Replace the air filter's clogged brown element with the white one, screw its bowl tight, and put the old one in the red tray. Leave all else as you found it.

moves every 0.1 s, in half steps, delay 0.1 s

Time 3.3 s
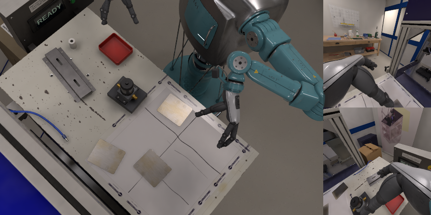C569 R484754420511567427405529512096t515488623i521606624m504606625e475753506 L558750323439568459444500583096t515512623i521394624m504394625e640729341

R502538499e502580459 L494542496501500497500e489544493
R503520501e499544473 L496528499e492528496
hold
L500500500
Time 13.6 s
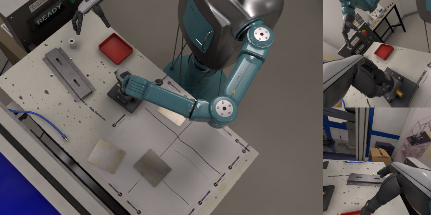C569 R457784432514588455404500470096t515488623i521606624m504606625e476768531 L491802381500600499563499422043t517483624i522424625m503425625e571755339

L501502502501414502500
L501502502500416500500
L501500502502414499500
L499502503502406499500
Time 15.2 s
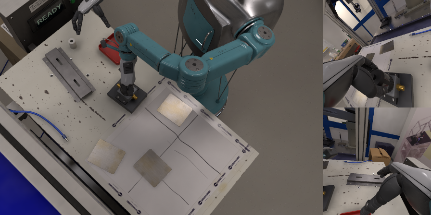C569 R457784432514588455404500470096t515488623i521606624m504606625e476768531 L491802381500600500484500599043t515483624i521424625m504424625e544739365

L500500500500500500500
Lt502476495i499515497m501509498
Lt501492499i500505499m500503499
Lt500501500i500499500m500499500
Lt500501500i500499500m500499500
L500500500500504500500t500501500i500498500m500498500
L500500500500522500500t500502500i500498500m500498500e509488490
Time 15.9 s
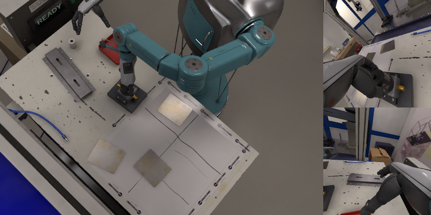C569 R457784432514588455404500470096t515488623i521606624m504606625e476768531 L491802381500600500483500599047t515485624i522422625m504423626e544739365

L500500500500546500500t500506500i500495500m500494500
L500502500500574500500t500508500i500493500m500493500
L500500500500594500500t500506500i500495500m500495500e550482445
L502500499500602500500t500502500
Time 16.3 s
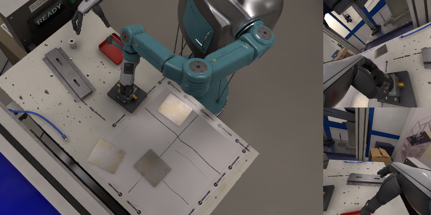C569 R457784433514588455404500470096t515488623i521606624m504606625e476768531 L490802381500600500516500599057t515490625i522418625m504418626e548737360

L503500501500604500500t500499500e568492437
L503500501502604499500i499500500
L500500500502604499500e574508441
L500500500502604499500
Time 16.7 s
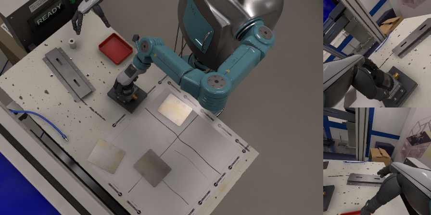C569 R457784432514588455404500470096t515488623i521606624m504606625e476768531 L491802381501600499580500560061t515492625i522415625m504416626e562735347

L500500500503602501500e557506464
L499500498503590501500
L499498498501578502500
L499500498502572499500
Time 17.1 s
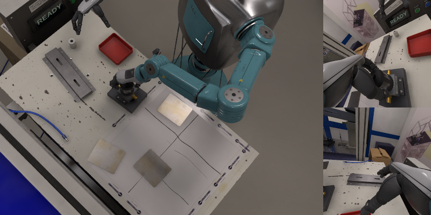C569 R457784432514588454405500470096t515488623i521606624m504606625e476767531 L491802382500600499600500491061t515491625i521415625m504416626e574736340

L497498497502572499500
L499500498501572502500e492552495
L500502500501576502500
L502502499500586500500
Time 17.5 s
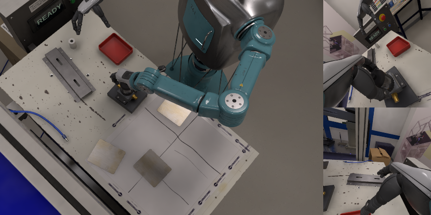C569 R457784432514588455404500470096t515488623i521606624m504606625e476768531 L491802381500600500582500442061t515491625i521415625m504416626e575743338

L500500500500596500500
L500500500500602500500
L500500500498604501500e412512558
L498500501498606501500
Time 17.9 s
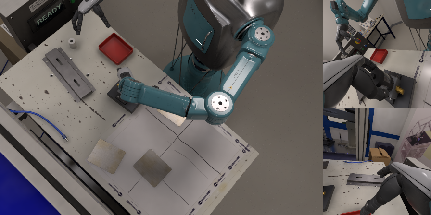C569 R457784432514588455404500470096t515488623i521606624m504606625e476768531 L491802381500600501527501404061t515491625i521415625m504416626e564753343

L498500501498602501500
L501502502497584499500
L502500499497560499500
L501500497497532499500
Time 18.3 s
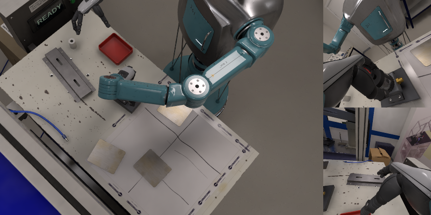C569 R457784432514588455404500470096t515488623i521606624m504606625e476768531 L491802381499600502458501409061t515491625i521415625m504416626e547754358

L499500498
hold
hold
Lt500497500i500503500m501504500
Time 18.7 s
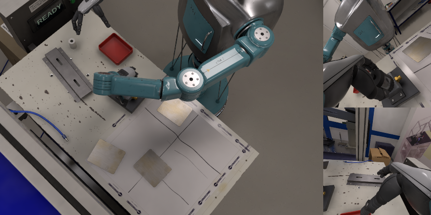C569 R457784432514588455404500470096t515488623i521606624m504606625e476768531 L491802381500600501445501416061t515491625i521415625m504416626e544754362

Lt500495500i500505500m501505500
Lm500505500
Lt500496500i500505500m500506500
Lt500496500i500505500m500506500
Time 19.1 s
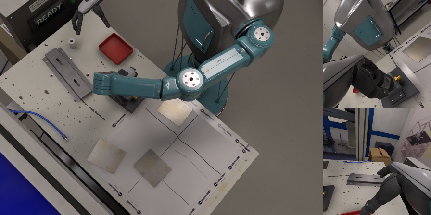C569 R457784432514588455404500470096t515488623i521606624m504606625e476768531 L491802381500600501445501416052t515487625i521420625m504421626e544754362

L500500500498496501500t500496500i500505500m500506500
L500500500498476501500t500501500i500502500m500501500e517494477
L499500498500452500500t500489498i500506499m500504498
L499500498500426500500t501477495i500514497m500508497
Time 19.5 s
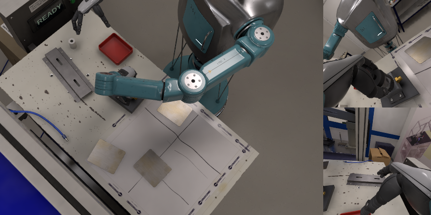C569 R457784433514588455404500470096t515488623i521606624m504606625e476768531 L491802381500600500456500410048t515486625i521423626m504424626e545753360

L499500498500406500500t503468492i500520495m500512496e576498421
L500500500501396502500
L500500500503394501500t503469492i499522495m500513497e587486434
L500500500503396501500
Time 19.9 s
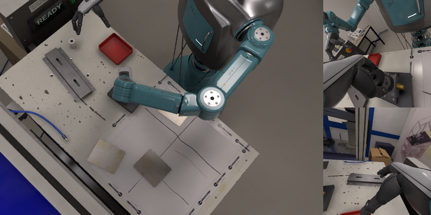C569 R457784432514588455404500470096t515488623i521606624m504606625e476768531 L491802381500600499522499402043t515483624i522424625m504425625e560753346

L500500500503398501500e568460465
L500500500503408501500e550446480
L500500500503420501500
L500500500501426502500
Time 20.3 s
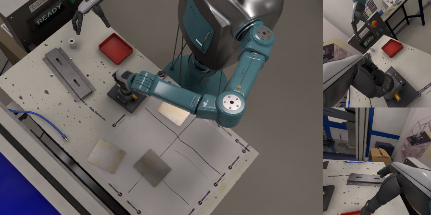C569 R457784433514588455404500470096t515488623i521606624m504606625e476768531 L491802381500600500580500440043t515483624i522425625m503426625e573745338

L500500500500428500500e502444512
L502500499500428500500
L500500500500426500500
L500500500500416500500e470480522
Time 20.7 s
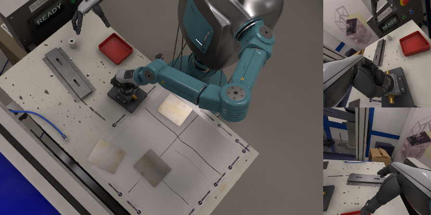C569 R457784433514588455404500470096t515488623i521606624m504606625e476768531 L491802381500600499599500488043t515483624i522425625m503426625e574734340

L500500500500408500500
L500500500500400500500e441482543
L500500500500396500500t504468492
L500500500500394500500
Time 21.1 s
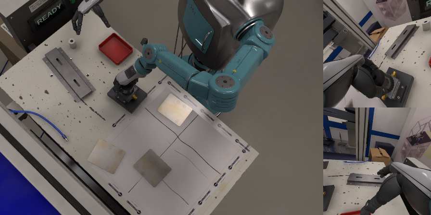C569 R457784432514588455404500470096t515488623i521606624m504606625e476768531 L491802381500600500584500554043t515483624i522425625m503426625e565730346

L500500500500394500500e427502567
L500500500500394500500
L498500501499396498500
L498500501499414498500e453518553
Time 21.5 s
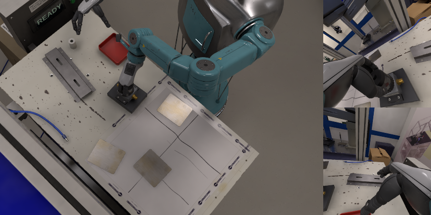C569 R457784433514588455404500470096t515488623i521606624m504606625e476768531 L491802381500600500523500597043t515484624i522425625m503426625e551731359

L500500500500434500500
L501500502500462500500
Lt505468491i498520495m501511497
hold
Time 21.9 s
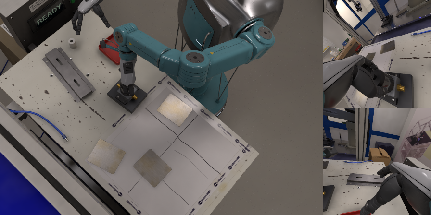C569 R457784432514588455404500470096t515488623i521606624m504606625e476768531 L491802381500600500482500598043t515484624i521425625m503426625e544734367

hold
hold
hold
L498500501500498500500t502482497i500512498m501506499
Lt500498500i500501500m500501500
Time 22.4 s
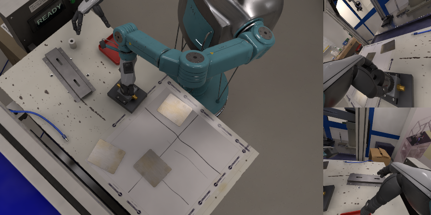C569 R457784432514588455404500470096t515488623i521606624m504606625e476768531 L491802381500600500483500598043t516483624i520424625m503426625e544734367

Lt500501500i500499500m500499500
L498502501500504500500t500501500i500499500m500499500
L498502501500524500500t500502500i500499500m500498500
L500500500500548500500t500502500i500498500m500498500
